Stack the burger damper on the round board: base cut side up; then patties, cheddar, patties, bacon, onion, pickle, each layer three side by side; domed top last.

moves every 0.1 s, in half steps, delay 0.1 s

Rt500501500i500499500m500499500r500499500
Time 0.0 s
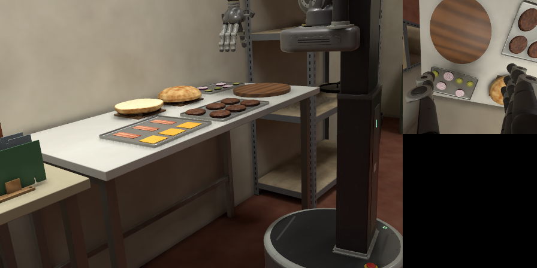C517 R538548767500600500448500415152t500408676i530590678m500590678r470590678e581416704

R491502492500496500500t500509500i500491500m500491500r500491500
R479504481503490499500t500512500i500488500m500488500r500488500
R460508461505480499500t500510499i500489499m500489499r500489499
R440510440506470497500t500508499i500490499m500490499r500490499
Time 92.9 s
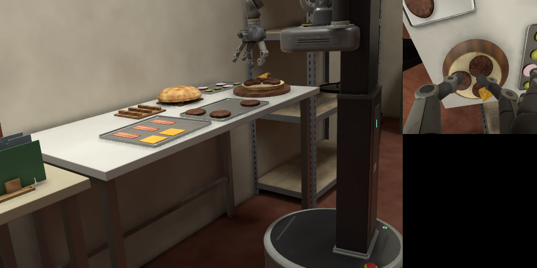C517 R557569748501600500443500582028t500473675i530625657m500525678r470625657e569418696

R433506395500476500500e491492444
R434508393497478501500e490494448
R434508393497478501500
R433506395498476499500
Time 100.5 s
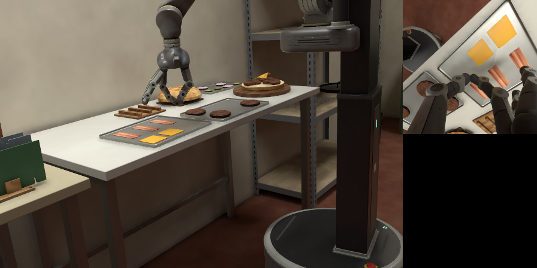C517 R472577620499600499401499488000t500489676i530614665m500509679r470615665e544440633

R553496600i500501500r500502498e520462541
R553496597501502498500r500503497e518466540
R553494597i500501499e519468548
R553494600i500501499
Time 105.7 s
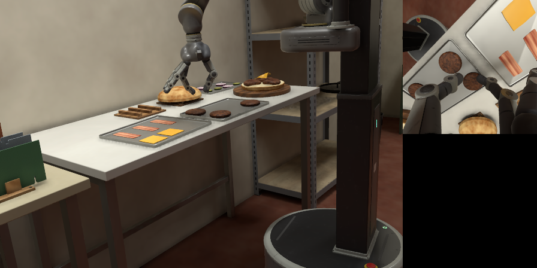C517 R489576647503600501401503489029t500473676i530625657m500525678r470625657e549430646

R442506388499498502500
R442508388
R445516395
R450524409500498500500
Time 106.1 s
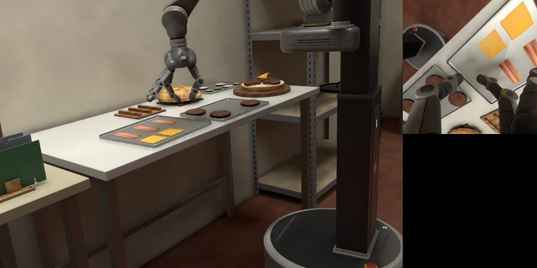C517 R476578621503600501401503489029t500473676i530625657m500525678r470625657e544441633

R467530437
R482530467
R493518489
hold
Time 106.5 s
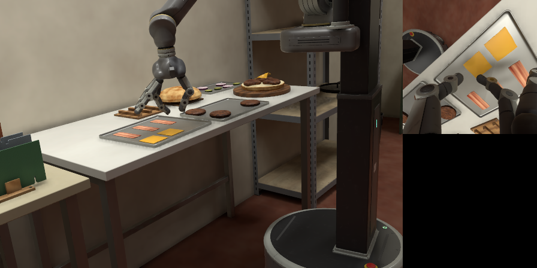C517 R468584606504600502401504488029t500473676i530625657m500525678r470625657e539452625

hold
hold
R498520499497500501500
R495540497
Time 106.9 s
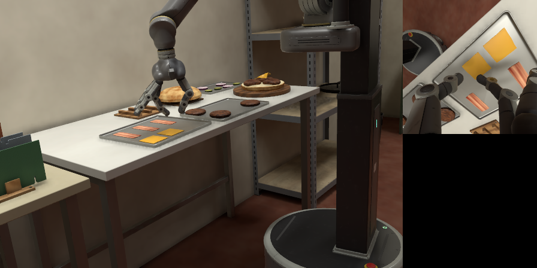C517 R468585606503600501401503488029t500473676i530625657m500525678r470625657e539452625

R494556499
R496560500
R497548501
R500530500
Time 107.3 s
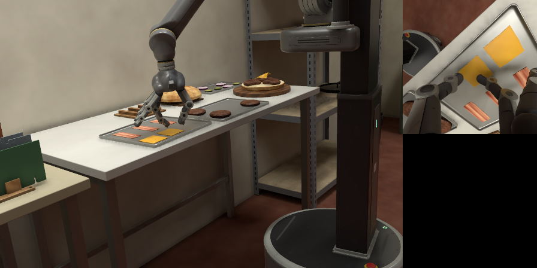C517 R467596606504600500401504488029t500473676i530625657m500525678r470625657e535460624

hold
R503506499
Rm500499500
Rt500504500m500496500
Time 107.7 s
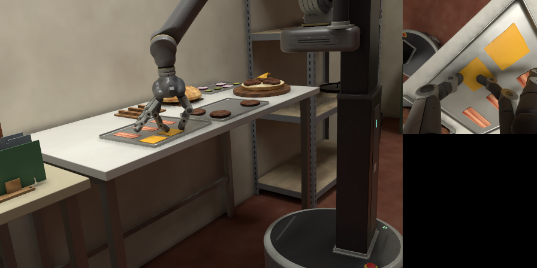C517 R466600606502600500401502488028t500473676i530625657m500524678r470625657e534462624

hold
Rt500504500m500496500
Rt500504500m500496500
Rt500504500m500496500
Rt500504500m500500501
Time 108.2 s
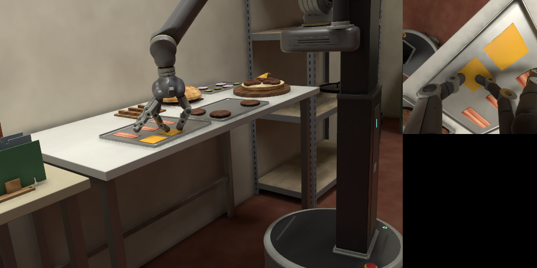C517 R466600606502600500401502488019t500479676i530625657m500522678r470625657e534462624

Rt500504500m500501500
Rt500504500
Rt500504500
Rt500504500
Rt500505500m500501501
Rt500505500
Rt500505500
Rt500506500
hold
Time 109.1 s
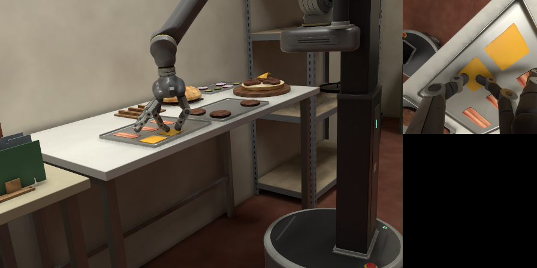C517 R466600606503600500401503488014t500486676i530625657m500523678r470625657e534462624

Rt500506499
Rt500503498m500497499r500500501
Rt500505498i500498502m500492498r500497503
Rt500507497i500493506m500488497r500493506
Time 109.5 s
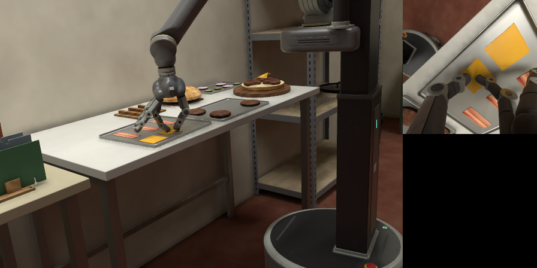C517 R466600606503600500401503488009t500491676i530625657m500523678r470625657e534462624

Rt500507497i500492507m500488497r500493506
Ri500492507r500492506
Rt500506498i500492506m500492497r500492506
Ri500492506r500492506
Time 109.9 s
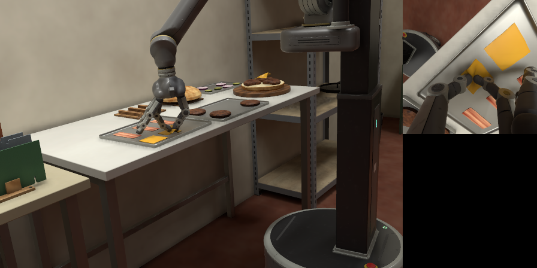C517 R466600606503600500401503488001t500494675i530617664m500518677r470617663e534462624

R502504501i500493505r500492505
Rr500492505
Ri500498501r500492505
Rr500492505
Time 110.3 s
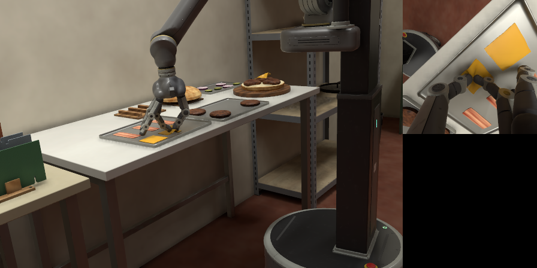C517 R467600606503600500401503488000t500494675i530609670m500518677r470607670e533462624

Ri500499501r500493503
Ri500496502r500496502
Ri500496502r500497501
Ri500498501r500496501
Ri500497502
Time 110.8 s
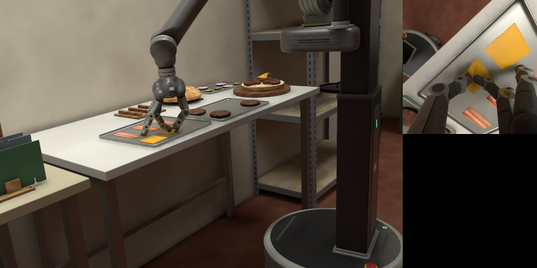C517 R467600606503600500401503488000t500494675i530604672m500518677r470596676e533462624

R502502501i500496502
R502498501i500497501
R500494500
R500488500i500498501m500491497
R496470500498500503500i500496502
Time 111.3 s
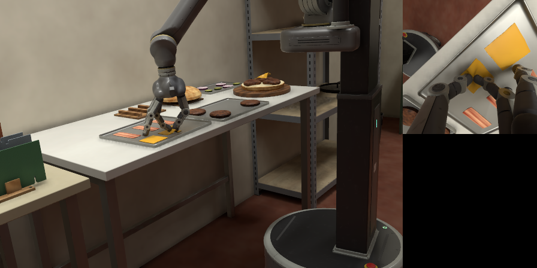C517 R467599606503600500401503488000t500494675i530600674m500518677r470594676e534462624

R491452499499500506500
R490432506500500504500e524458502
R493420512i500498500
R511428536500500500500i500498500
